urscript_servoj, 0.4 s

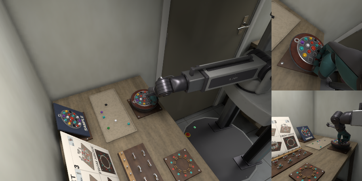R joints 0 89 57 -34 -92 95, 592 -99 58, 1 5 -100, -9 -99 -5, 0, tips 18 37 104, 19 58 103, 7 34 78, -8 30 70, -18 31 62. Torso joints 592. Base. Camera 882 548 828, -21 -69 -69, -96 29 0
servoj([-0.0048, 1.5535, 0.057, -0.5959, -1.6083, 1.6603])
rq_move(255)
set_thumb([0.018, 0.037, 0.104])
set_index([0.019, 0.058, 0.103])
set_middle([0.007, 0.034, 0.078])
set_ring([-0.008, 0.030, 0.070])
set_little([-0.018, 0.031, 0.062])
set_torso([0.592])
set_base([0.000, 0.000, 0.0000])

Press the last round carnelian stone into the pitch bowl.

servoj([-0.0035, 1.5620, 0.056, -0.5938, -1.6149, 1.6534])
set_thumb([0.018, 0.040, 0.103])
set_index([0.020, 0.055, 0.102])
set_middle([0.007, 0.033, 0.076])
set_ring([-0.009, 0.029, 0.068])
set_little([-0.017, 0.032, 0.063])
set_base([0.000, 0.000, 0.0002])
